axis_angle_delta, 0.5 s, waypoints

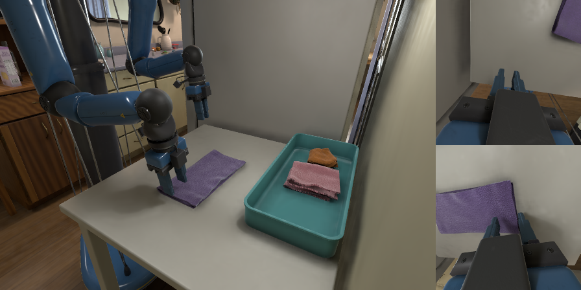R 457 -146 843, 1 17 -98, -2 -98 -17, 42. L 301 208 892, 18 0 -98, -1 -100 0, 20. Base. Camera 824 -530 1218, -47 76 -45, 85 53 0

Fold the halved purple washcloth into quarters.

right position: 0.3 0.0 -3.0; rotation: 0.00 0.07 -1.00 1.5
left position: 0.0 0.0 0.0
base: 0.0 0.0 0.0
